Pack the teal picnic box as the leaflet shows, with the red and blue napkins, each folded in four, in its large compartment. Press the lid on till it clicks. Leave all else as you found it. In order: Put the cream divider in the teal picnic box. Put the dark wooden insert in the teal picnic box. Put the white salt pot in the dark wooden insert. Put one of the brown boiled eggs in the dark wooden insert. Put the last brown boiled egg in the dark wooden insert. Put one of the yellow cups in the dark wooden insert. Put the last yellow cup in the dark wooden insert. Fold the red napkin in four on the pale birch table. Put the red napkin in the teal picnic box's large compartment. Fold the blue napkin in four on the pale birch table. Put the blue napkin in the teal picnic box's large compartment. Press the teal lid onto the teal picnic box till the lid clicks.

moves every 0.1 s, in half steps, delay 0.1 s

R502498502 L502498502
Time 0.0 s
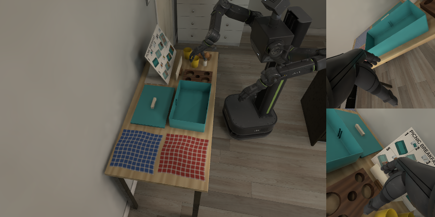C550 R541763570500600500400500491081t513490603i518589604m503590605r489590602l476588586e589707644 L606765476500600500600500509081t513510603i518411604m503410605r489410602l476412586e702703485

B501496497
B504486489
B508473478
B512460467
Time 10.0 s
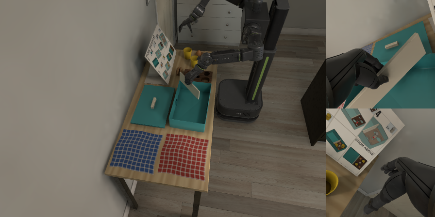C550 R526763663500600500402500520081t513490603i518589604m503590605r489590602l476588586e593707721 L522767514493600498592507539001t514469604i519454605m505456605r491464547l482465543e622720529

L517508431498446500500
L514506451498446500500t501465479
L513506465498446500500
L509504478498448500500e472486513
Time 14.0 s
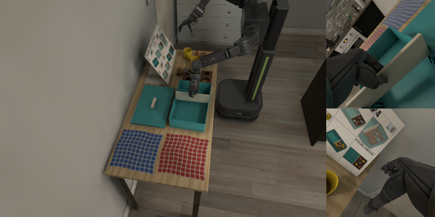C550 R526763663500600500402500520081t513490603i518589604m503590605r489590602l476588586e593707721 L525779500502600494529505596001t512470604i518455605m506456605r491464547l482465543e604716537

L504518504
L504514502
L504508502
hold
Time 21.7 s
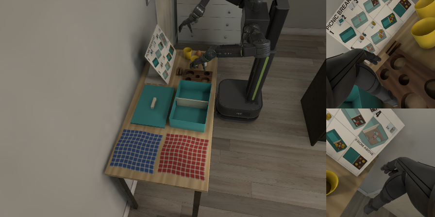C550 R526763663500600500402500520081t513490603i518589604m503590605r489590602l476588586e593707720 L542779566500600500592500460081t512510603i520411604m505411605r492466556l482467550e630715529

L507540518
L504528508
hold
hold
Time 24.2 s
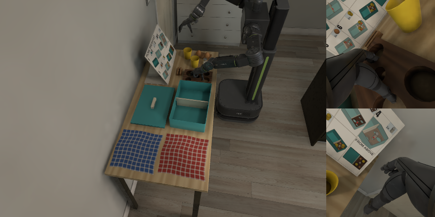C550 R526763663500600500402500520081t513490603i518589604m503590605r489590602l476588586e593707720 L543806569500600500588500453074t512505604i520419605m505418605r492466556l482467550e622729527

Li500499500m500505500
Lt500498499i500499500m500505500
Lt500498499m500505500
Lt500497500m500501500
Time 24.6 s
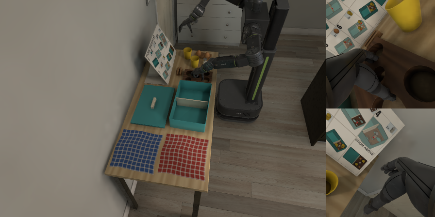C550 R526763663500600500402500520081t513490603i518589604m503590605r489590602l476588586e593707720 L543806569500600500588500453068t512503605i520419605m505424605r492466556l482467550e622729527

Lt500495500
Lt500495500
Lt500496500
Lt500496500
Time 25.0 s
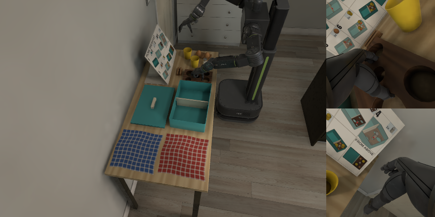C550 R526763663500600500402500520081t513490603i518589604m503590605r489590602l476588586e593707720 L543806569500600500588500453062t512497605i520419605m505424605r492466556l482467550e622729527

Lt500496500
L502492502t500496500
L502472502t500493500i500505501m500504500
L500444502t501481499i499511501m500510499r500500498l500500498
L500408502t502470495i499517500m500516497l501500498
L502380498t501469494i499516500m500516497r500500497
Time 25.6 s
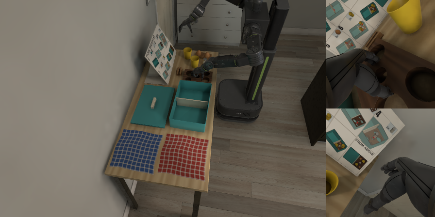C550 R526763663500600500402500520081t513490603i518589604m503590605r489590602l476588586e593707720 L543803569500600500588500453058t513494605i520421606m505425605r492466555l482467550e623727527

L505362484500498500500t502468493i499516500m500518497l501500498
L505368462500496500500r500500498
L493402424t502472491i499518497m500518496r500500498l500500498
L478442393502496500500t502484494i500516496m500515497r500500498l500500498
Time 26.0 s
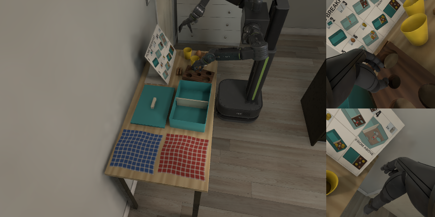C550 R526763663500600500402500520081t513490603i518589604m503590605r489590602l476588586e593707721 L543783567500600499589500454016t514467600i519436606m505440603r492466552l483467547e629718528

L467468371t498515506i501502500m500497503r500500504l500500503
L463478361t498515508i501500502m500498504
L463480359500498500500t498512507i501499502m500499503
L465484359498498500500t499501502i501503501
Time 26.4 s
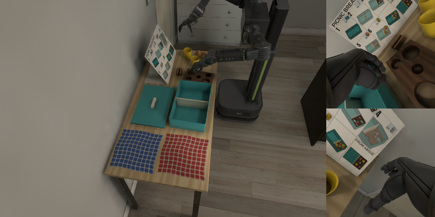C550 R526763663500600500402500520081t513490603i518589604m503590605r489590602l476588586e593707720 L538775548500600501590500455011t513468602i519444605m505445604r492467554l482467549e631720527

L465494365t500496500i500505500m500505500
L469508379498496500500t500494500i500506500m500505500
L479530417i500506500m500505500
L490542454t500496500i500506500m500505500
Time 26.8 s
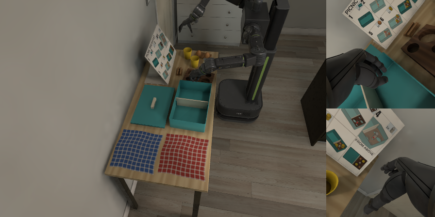C550 R526763663500600500402500520081t513490603i518589604m503590605r489590602l476588586e593707721 L532774526500600501590500456005t513468604i520449606m505450605r492466556l482467550e625729526

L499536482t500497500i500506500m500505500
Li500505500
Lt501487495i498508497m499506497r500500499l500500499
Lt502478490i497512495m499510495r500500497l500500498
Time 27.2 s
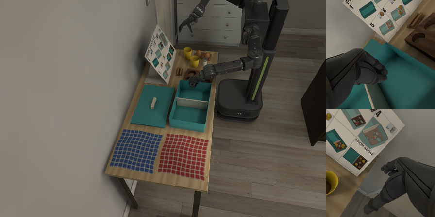C550 R526763663500600500402500520081t513490603i518589604m503590605r489590602l476588586e593707721 L531779520500600501590500457000t513464605i520456606m505456606r492466556l482467550e623732526

Lm499510495
Lt502485494i498508497m500507497
L505498516498502500500t501493497i498502499m501501499
L511496538500506500500t500519504i501483503m502480504r500500501l501500501
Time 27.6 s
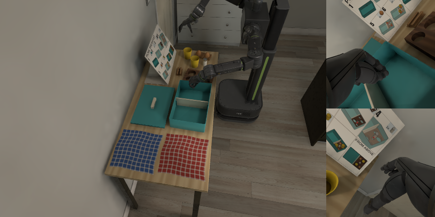C550 R526763663500600500402500520081t513490603i518589604m503590605r489590602l476588586e593707721 L531780520500600500590500457000t513458603i521459605m504459604r492466553l482467548e623732526

L523496569500508500500t499544502i501461501m500463503r500500502l500500501
L532494597500512500500t498550499i502461499m500455500l500500501
L538494619500514500500t499536496i500469496r500500502l500500502e532450503
L543494632500516500500t500517497i497486497l500500501
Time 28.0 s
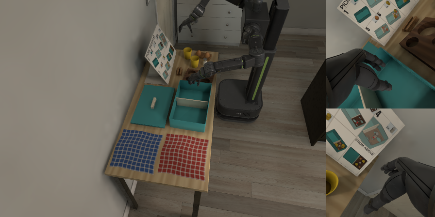C550 R526763663500600500402500520081t513490603i518589604m503590605r489590602l476588586e593707721 L533779529500600500589500454056t512494607i523425608m505425608r492466554l482467549e626728526

L545494638502518500500t502506499m500496499l500500501
L545496640502518500500t501501500
L543502634502518500500
L541514625502516500500
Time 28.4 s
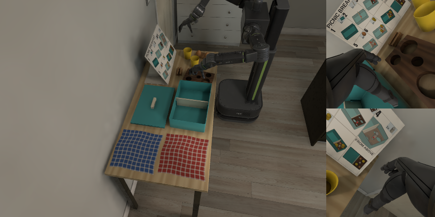C550 R526763663500600500402500520081t513490603i518589604m503590605r489590602l476588586e593707721 L539779550500600499584500446081t513511603i520411604m505410605r492466556l482467550e630721527

L532528597502512500500
L520540561
L511538532
hold
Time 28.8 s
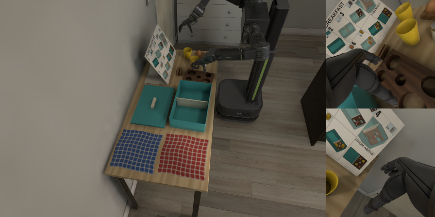C550 R526763663500600500402500520081t513490603i518589604m503590605r489590602l476588586e593707720 L544783566500600499580500440081t513510603i520411604m505410605r492466556l482467550e630720527

hold
hold
L502500502
hold
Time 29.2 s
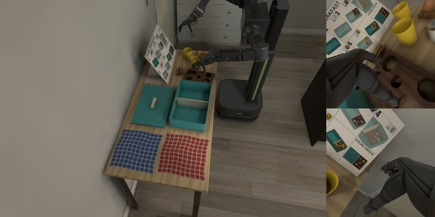C550 R526763663500600500402500520081t513490603i518589604m503590605r489590602l476588586e593707720 L545786568500600500580500440081t513510603i520411604m505410605r492466556l482467550e629721527

hold
L502500502
L502514502
L502532502
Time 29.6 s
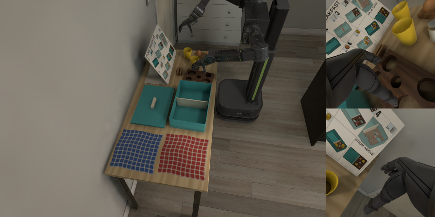C550 R526763663500600500402500520081t513490603i518589604m503590605r489590602l476588586e593707720 L545786568500600500580500440081t513510603i520411604m505410605r492466556l482467550e629721527

L502556502
L502572500
L502576502
L504570502t500497501i500502501m500503500
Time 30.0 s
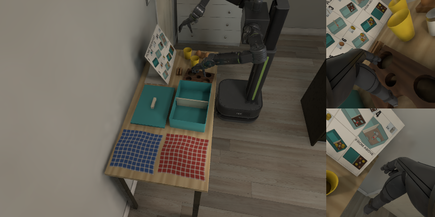C550 R526763663500600500402500520081t513490603i518589604m503590605r489590602l476588586e593707720 L544795568500600500580500440081t513510603i520411604m505410605r492466556l482467550e627723527

L504558502t500495501i500504501m500505500
L504544500i500505501
L502528502t500495500i500504500m500505500
Lt499495500i501498499m500505500
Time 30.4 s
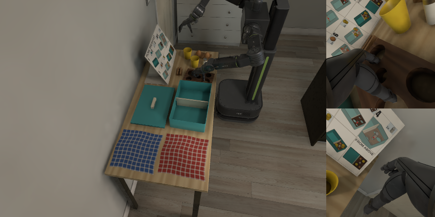C550 R526763663500600500402500520081t513490603i518589604m503590605r489590602l476588586e593707720 L544804568500600500580500440077t513506604i519417606m505415605r492466556l482467550e624728527

Lt499495500i501496499m500505500
L504500500t500494500m500505500
Lt500495500i500496499m500505500
Lt500495500m500505500
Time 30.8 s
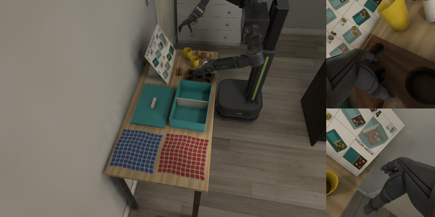C550 R526763663500600500402500520081t513490603i518589604m503590605r489590602l476588586e593707720 L545806568500600500580500440068t513499604i520414605m505421605r492466556l482467550e623729527

Lt500494500m500505500
Lt500499500m500505500
Lm500505500
Lt500493501i500503501m500502500
L502492502t501479499i500509502m500507499r500500498l500500498
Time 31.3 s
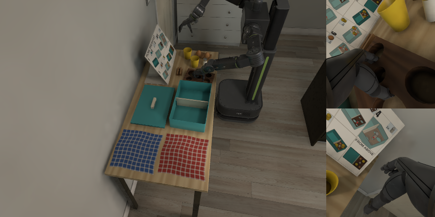C550 R526763663500600500402500520081t513490603i518589604m503590605r489590602l476588586e593707720 L545806568500600500580500440065t513497604i520413605m505427606r492466556l482467550e623729527

L502480502t502468495i499515503m500513497
L502470502t502466493i499514502m500516496r500500497l501500498
L502460502m500519496l501499498
L502458502t501468493r500500498
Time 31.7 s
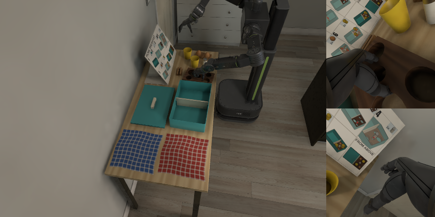C550 R526763663500600500402500520081t513490603i518589604m503590605r489590602l476588586e593707720 L545803568500600500580500440057t513493605i519419607m505426605r492466553l482467548e624728527

L502458502r500500498l500500498
L502464502r500500498l500500498
hold
Lr500500498l500500498
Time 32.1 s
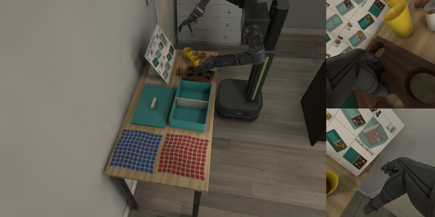C550 R526763663500600500402500520081t513490603i518589604m503590605r489590602l476588586e593707721 L545798568500600500580500440057t513493605i519420607m506426605r492467551l482466545e625725527

hold
hold
L502474502i500509501r500499498l500499499
L502448502
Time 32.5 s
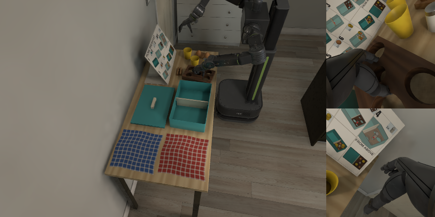C550 R526763663500600500402500520081t513490603i518589604m503590605r489590602l476588586e593707721 L545797568500600500580500440057t513493605i519420607m506426605r492467549l482466544e626725527

L502414500
L502394494500496500500
L499398470500486500500e528460507
L492414442500478500500m499520496r499499499e526464507
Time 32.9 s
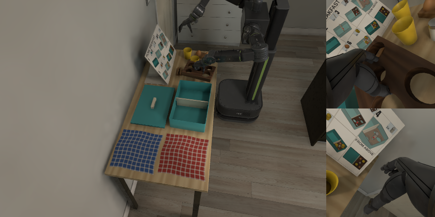C550 R526763663500600500402500520081t513490603i518589604m503590605r489590602l476588586e593707721 L544785567500600500581500441057t513493605i520421607m506426605r492466548l482465543e629721527

L481440411500478500500e518484503
L472462389500484500500e504508498
L465476375500488500500
L463482371500490500500
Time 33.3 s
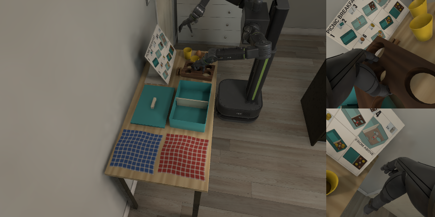C550 R526763663500600500402500520081t513490603i518589604m503590605r489590602l476588586e593707720 L541775553500600500587500450057t513493605i520421607m505426605r491465547l482465543e632717528

L463484369498490502500
L463486371498492502500
L466498381498492502500
L470514395498492500500
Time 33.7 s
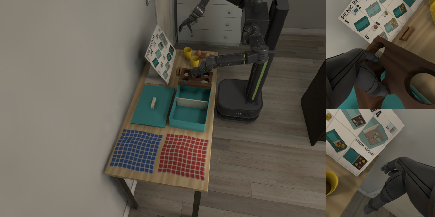C550 R526763663500600500402500520081t513490603i518589604m503590605r489590602l476588586e593707721 L534773532500600501589500454057t513493605i520421607m505426605r491465547l482465543e629723527

L481530427
L493538460
L499530484
hold
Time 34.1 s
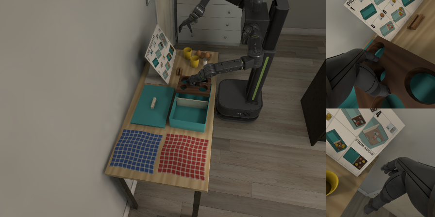C550 R526763663500600500402500520081t513490603i518589604m503590605r489590602l476588586e593707721 L531778520500600501590500457057t513493605i520421607m505426605r491465547l482465543e623731526

hold
hold
L504498502
hold
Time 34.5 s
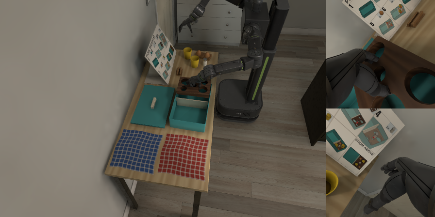C550 R526763663500600500402500520081t513490603i518589604m503590605r489590602l476588586e593707721 L531780520500600500590500457057t513493605i520421607m505426605r491465547l482465543e623732526

hold
L504506502502502498500
L506516502502504496500
L504528502502504496500
